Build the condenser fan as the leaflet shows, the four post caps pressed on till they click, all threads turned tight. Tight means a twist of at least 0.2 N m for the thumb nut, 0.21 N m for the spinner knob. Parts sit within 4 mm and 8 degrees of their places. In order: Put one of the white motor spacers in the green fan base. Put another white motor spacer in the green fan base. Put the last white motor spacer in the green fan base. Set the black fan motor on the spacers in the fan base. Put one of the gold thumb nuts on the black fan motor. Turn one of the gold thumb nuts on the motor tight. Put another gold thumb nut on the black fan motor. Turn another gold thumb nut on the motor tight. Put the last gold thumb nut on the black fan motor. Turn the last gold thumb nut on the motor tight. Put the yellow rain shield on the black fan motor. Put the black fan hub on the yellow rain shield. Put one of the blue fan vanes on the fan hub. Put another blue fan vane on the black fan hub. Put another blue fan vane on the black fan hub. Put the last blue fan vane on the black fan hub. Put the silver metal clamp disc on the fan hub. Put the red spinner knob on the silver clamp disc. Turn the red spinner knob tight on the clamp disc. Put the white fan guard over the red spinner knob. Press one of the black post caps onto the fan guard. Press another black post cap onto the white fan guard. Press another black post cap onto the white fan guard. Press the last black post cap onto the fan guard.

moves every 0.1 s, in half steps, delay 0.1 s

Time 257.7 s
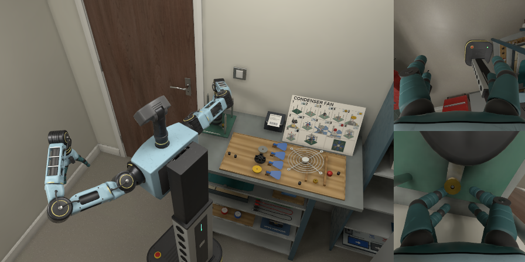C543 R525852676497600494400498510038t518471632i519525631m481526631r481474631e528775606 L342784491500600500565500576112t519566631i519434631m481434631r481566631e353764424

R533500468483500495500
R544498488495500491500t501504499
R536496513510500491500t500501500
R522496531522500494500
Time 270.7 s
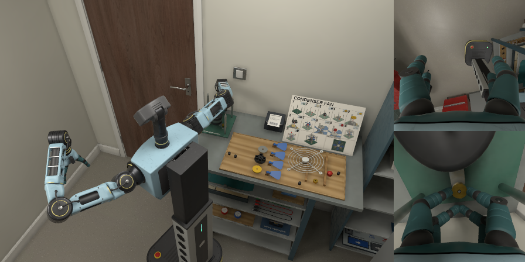C543 R529853675497600494415501553019t518483629i519518629m481505626r481495626e529773606 L342784491500600500565500576112t519566631i519434631m481434631r481566631e353763423

Rt500499500i500501500m500501500r500499500
Rt500498500i500502500m500502500r500498500
hold
hold
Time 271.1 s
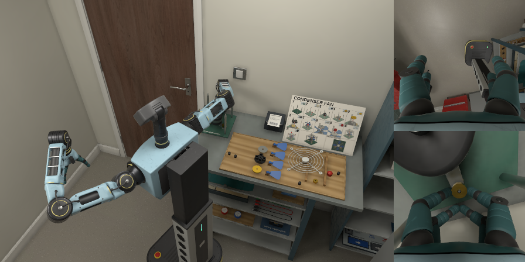C543 R530852675496600494424501565024t518480629i519520630m481507626r481493626e530774605 L342785491500600500565500576112t519566631i519434631m481434631r481566631e353763423

R499498497500496500500
R496498498502474501500
R493498501502450501500t501501500
R490498503500430500500
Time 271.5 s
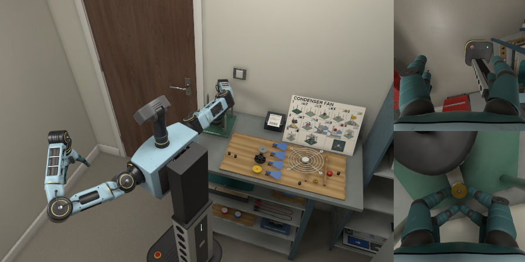C543 R530852675496600494417500556024t518480629i519520630m481508626r481492626e530774605 L342784491500600500565500576112t519566631i519434631m481434631r481566631e353763423

R488498504500422500500
R486498503500420500500
R487498501500424500500t500496502i500497501m500505505r500495505
R492498499500446500500i500500502
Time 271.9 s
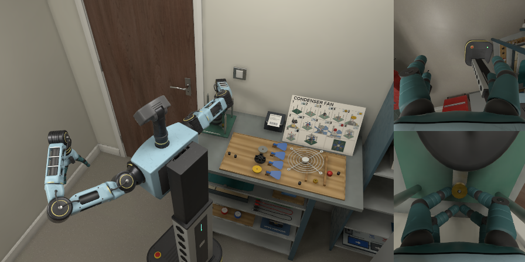C543 R528852676499600493401500514025t519480630i519521630m481508627r481492627e528775606 L342784491500600500565500576112t519566631i519434631m481434631r481566631e353763423

R496498498500470500500i500503501m500504504r500496504
Rt500504499i500495499m500499500r500501500
Rt500514495i500479492m500483492r500517492
Rt500524490i500466483m500470482r500529482
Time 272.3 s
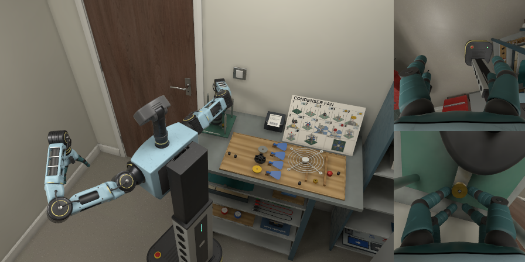C543 R527852676500600493400500501023t519481630i519520631m481509629r481491629e528775606 L342784491500600500565500576112t519566631i519434631m481434631r481566631e353763423

Rt500523489i500464479m500470480r500530480
Rt500520491i500467482m500476485r500524485
R502496496500504500500t500514495i500475489m500485491r500516491
R504496495500520500500
R507496494500538500500t500516494i500472487m500481489r500519489
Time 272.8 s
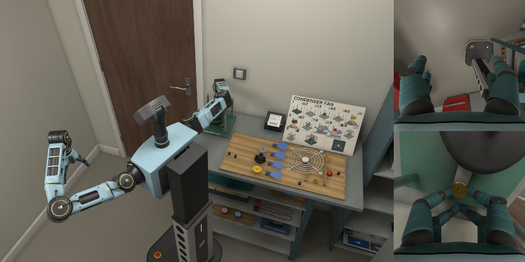C543 R527853676500600493400500502020t519482629i519518630m481505628r481495628e528775606 L342784491500600500565500576112t519566631i519434631m481434631r481566631e353763423

R509498493500552500500t500519492i500469484m500478486r500522486
R509498493500558500500t500521491i500466481m500475484r500525484
R510496491500560500500t501522490i500465480m500474482r500526482
R508496490500562500500
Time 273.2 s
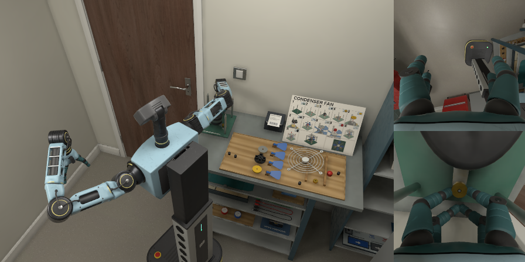C543 R528853676498600493405500530018t518483629i519517630m481505628r481495628e529774606 L342784491500600500565500576112t519566631i519434631m481434631r481566631e353763423

R508496490500562500500
R506498490500558500500
R503498488500542500500
R499496491500524500500
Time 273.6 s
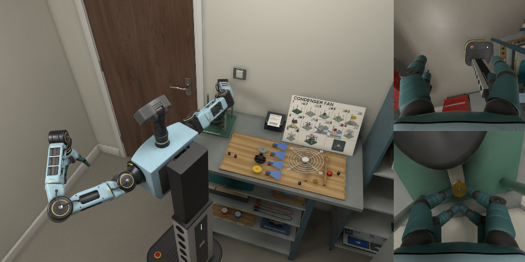C543 R530853675496600494420500559018t518483629i519517630m481505628r481495628e530773605 L343784491500600500565500576112t519566631i519434631m481434631r481566631e353763423

hold
hold
hold
Rt501516493i499473486m500480487r500520487
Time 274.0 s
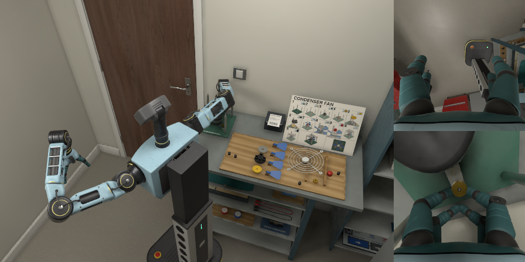C543 R531853675496600495424500565018t518483629i519517630m481505628r481495628e530773605 L343784491500600500565500576112t519566631i519434631m481434631r481566631e353763423

R496496494500502500500t500506498i500490496m500493496r500507496
Rt500499500i500501500m500501500r500499500
Rt500497500i500503500m500503500r500497500
Rt500496500i500504500m500504500r500496500
R497498497500496500500t501500500i500500499m500500499r500500499
R496498500500474500500t500499500i500501500m500502500r500498500
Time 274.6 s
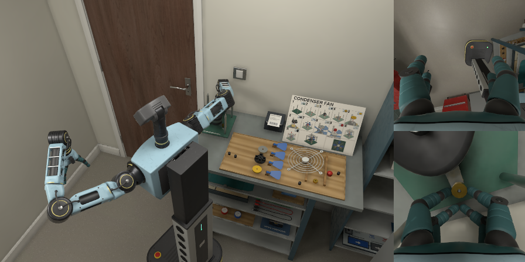C543 R530852675496600495424500565026t518479630i519521630m481509628r481491628e530773605 L342785491500600500565500576112t519566631i519434631m481434631r481566631e353763423

R493500501500450500500i500499500m500501500r500499500
R490500503500430500500
R488498502500422500500
R487498501500420500500t500501500
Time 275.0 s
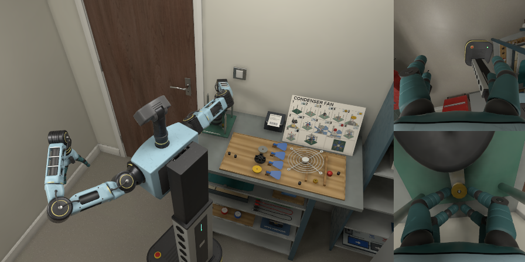C543 R529852675498600493407500536026t518479630i519521631m481509628r481491628e529774606 L342784491500600500565500576112t519566631i519434631m481434631r481566631e353763423

R487498499500424500500t501503501i500501500m500502503r500498503
R492498499500446500500t501509501
R496498498500470500500t501509501
Rt500503499i500491498m500495498r500504498
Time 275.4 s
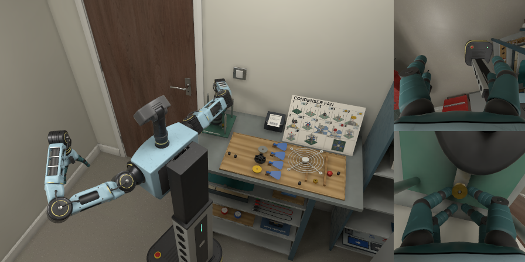C543 R527852676500600493400500503023t518483631i519522631m481511631r481489630e528774606 L342784491500600500565500576112t519566631i519434631m481434631r481566631e353763423

Rt500510494i500476491m500481490r500518490
Rt500518489i500464482m500470481r500529481
R501498498500504500500t500521489i500465481m500473481r500527482
R505496498500520500500t500523489i500465481m500473482r500527482
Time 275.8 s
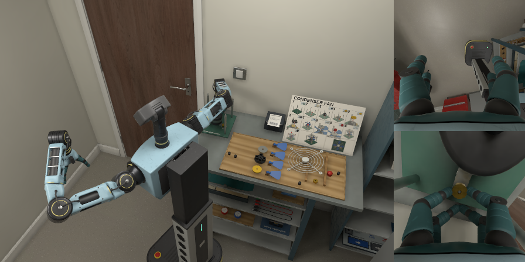C543 R527852676500600493400500501019t519483630i519518630m481505628r481495627e528774607 L342785491500600500565500576112t519566631i519434631m481434631r481566631e353763423

R508496497500538500500i500466481m500474482
R510496497500552500500
R510496496502558501500
R510496496502562501500
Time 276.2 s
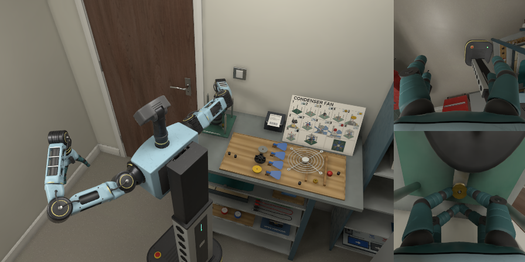C543 R528852675498600493403500526018t518483630i519518630m481505628r481495627e528774606 L342784491500600500565500576112t519566631i519434631m481434631r481566631e353763423

R509498495500562500500
R509498493500562500500e509500495
R507498492500558500500e510502496
R507498494500544500500
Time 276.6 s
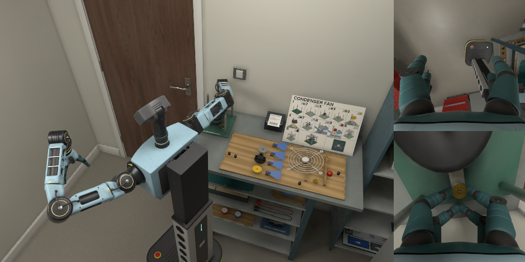C543 R530852675496600494417500556019t517483630i519518630m481505628r481495627e529774605 L342785491500600500565500576112t519566631i519434631m481434631r481566631e353763423

Rt501522490
hold
hold
hold
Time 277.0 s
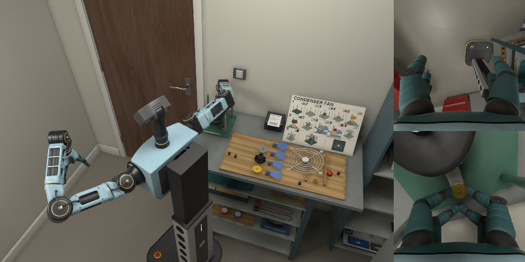C543 R530852675495600495424500564019t517483630i519518630m481505628r481495627e530774605 L342785491500600500565500576112t519566631i519434631m481434631r481566631e353763423

Rt501517493i499473486m500479487r500520487
R501498498500504500500t500506498i500490496m500493496r500507496
Rt500499500i500501500m500501500r500499500
Rt500497500i500503500m500503500r500497500
Rt501496500i500504500m500504500r500496500
R499498497500496500500t501500500i500500499m500500499r500500499
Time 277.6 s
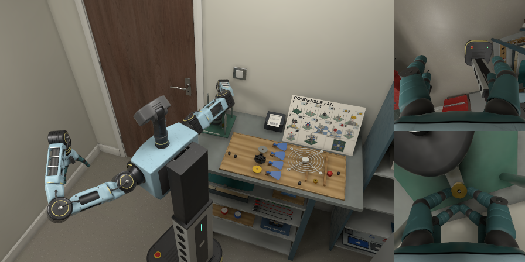C543 R530852675495600495424500565024t517480630i519521630m481507628r481492628e530774605 L342784491500600500565500576112t519566631i519434631m481434631r481566631e353763423

R496498498500474500500t500499500i500501500m500501500r500499500
R493498501500450500500i500499500m500507501r500493501
R490498503500432500500
R488498502500422500500t501500501m500509502r500491502
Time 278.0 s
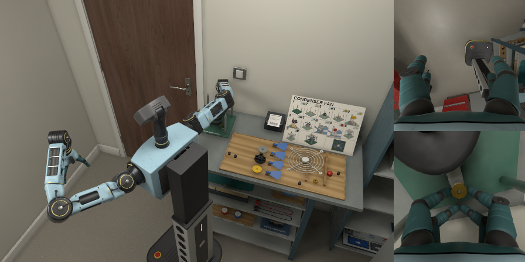C543 R529852675496600494415500552026t517479630i519521630m481511628r481489628e529774606 L342784491500600500565500576112t519566631i519434631m481434631r481566631e353763423

R487498501500420500500i500500501m500508502r500493502
R489498500500422500500t502504501i500496501m500500502r500500502
R492498499500444500500t501510501i500490501m500499502r500501502
Rt500505500i500499500m500497501
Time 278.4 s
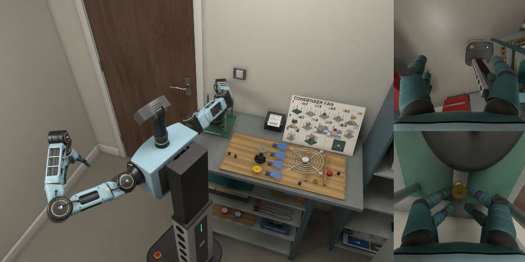C543 R527852676499600493401500510024t518480631i519521631m481517630r481483630e528775606 L342784491500600500565500576112t519566631i519434631m481434631r481566631e353763423

Rt500499499i500501499m500496500r500503500
Rm500495500r500504500
Rt500504499i500496499m500499500r500501500
Rt500514496i500482494m500487494r500513494
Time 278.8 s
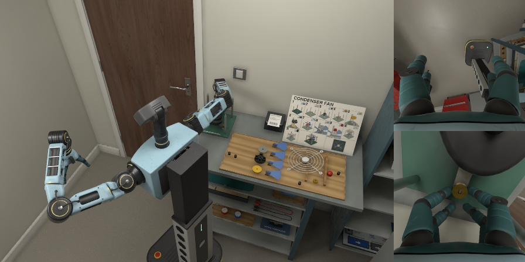C543 R527852676500600493400500502026t519480631i519522631m481513631r481486631e528775606 L342784491500600500565500576112t519566631i519434631m481434631r481566631e353763423

Rt500522491i500469486m500475485r500525486
R501498498502504501500t500527486i500461478m500468478r500532479
R503498497502520501500t500526487m500475483r500525484
R506496496500538500500m500476484
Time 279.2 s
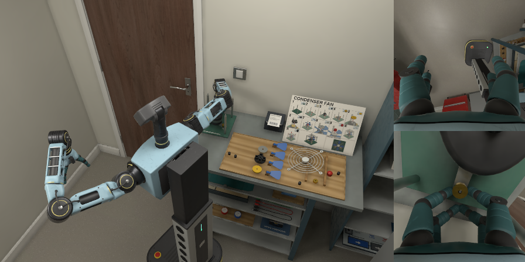C543 R527853676500600493400500503020t518484630i519520631m481505627r481495627e528775606 L342784491500600500565500576112t519566631i519434631m481434631r481566631e353763423

R509496495500552500500
R507496492500560500500
R508496490501562498500
R506496490501562498500
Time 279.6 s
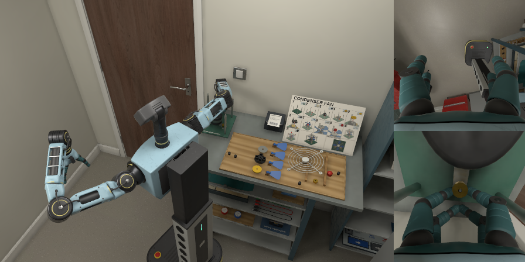C543 R529853676498600493405500530019t517484630i519518631m481505627r481495627e529774606 L343784491500600500565500576112t519566631i519434631m481434631r481566631e353763423

R506496490500562500500
R507498492500560500500
R506498496500544500500
hold
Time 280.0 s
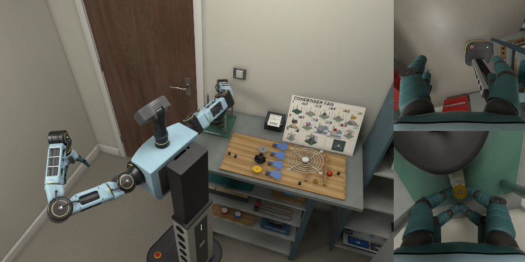C543 R530853675496600494420500560018t517484630i519518631m481505627r481495627e530773605 L342784491500600500565500576112t519566631i519434631m481434631r481566631e353763423

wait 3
Rt501519492i499471486m500481489r500518489
Rt501507498i500489497m500493497r500507497
Rt500499500i500501500m500501500r500499500
Rt500497500i500503500m500503500r500497500
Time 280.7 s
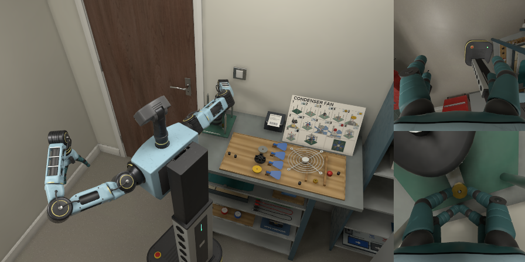C543 R530852674496600495424500565020t517483631i519519631m481505628r481494627e530773605 L342784491500600500565500576112t519566631i519434631m481434631r481566631e353763423

Rt500495500i500505500m500505500r500495500
Rt501494500i500506500m500512502r500489502
Rt501494500i500503500m500513503r500488503
Rt502498500i500500499m500511503r500489503
